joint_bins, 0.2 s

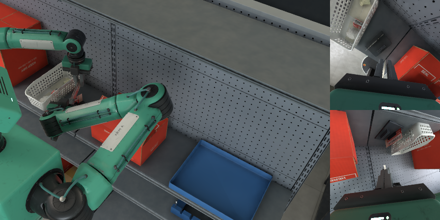R joints 105 4 -109 130 23 -88 -65, 465 124 186, 83 41 -37, -44 90 1, 0. L joints 98 40 -88 104 97 -96 90, 569 174 186, 0 1 -100, 43 -90 0, 12. Torso joints 654. Base. Camera -235 -654 1182, 63 32 -71, 53 -84 9

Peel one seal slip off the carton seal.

128 128 128 128 128 128 128 0 128 128 128 128 128 128 128 0 128 128 128 128
